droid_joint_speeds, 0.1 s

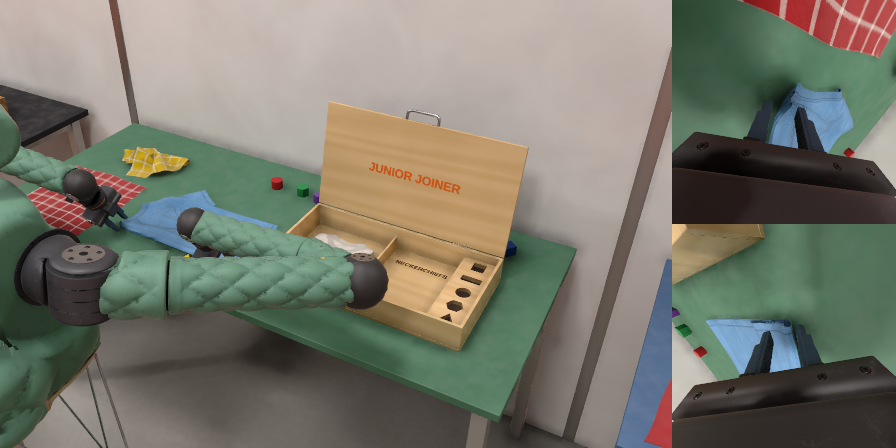R joints 79 50 -98 138 43 -84 0, 588 -130 32, 50 2 -87, -87 -4 -50, 32. L joints 87 67 -108 142 42 -75 -3, 570 264 32, 49 2 -87, 87 4 50, 32. Torso joints 601. Base. Camera -528 -1178 1172, 70 44 -56, 53 -85 0

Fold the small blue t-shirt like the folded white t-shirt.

[0.20, 0.00, 0.21, 0.06, 0.49, -0.16, -0.09, 0.70, 0.26, 0.07, 0.22, 0.04, 0.68, -0.11, -0.24, 0.71, -0.001, 0.000, 0.000, 0.00]
